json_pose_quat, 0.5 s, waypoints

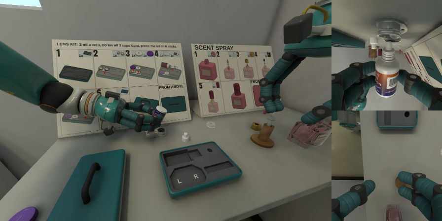R 313 -289 131, -1 0 -100, 100 6 -1, 32, tips 0 -25 145, 12 24 147, -12 24 147. L 464 -63 66, -13 -95 -27, 99 -14 0, 26, tips 0 22 145, 12 -21 146, -12 -21 146. Base. Head -14 26. Camera 194 -23 216, 87 -22 -44, -25 -97 0
{"right": {"position": [0.313, -0.289, 0.131], "rotation": [0.003, -0.687, -0.726, 0.002], "gripper": 0.032, "thumb": [0.000, -0.025, 0.145], "index": [0.012, 0.024, 0.147], "middle": [-0.012, 0.024, 0.147]}, "left": {"position": [0.464, -0.063, 0.066], "rotation": [0.395, 0.602, 0.524, -0.454], "gripper": 0.026, "thumb": [0.000, 0.022, 0.145], "index": [0.012, -0.021, 0.146], "middle": [-0.012, -0.021, 0.146]}, "base": [0.000, 0.000, 0.000], "head": [-0.249, 0.450]}

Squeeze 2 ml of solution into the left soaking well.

{"right": {"thumb": [0.000, -0.026, 0.146]}, "left": {"gripper": 0.011, "thumb": [0.000, 0.009, 0.140], "index": [0.012, -0.010, 0.142], "middle": [-0.012, -0.012, 0.143]}, "head": [-0.249, 0.448]}
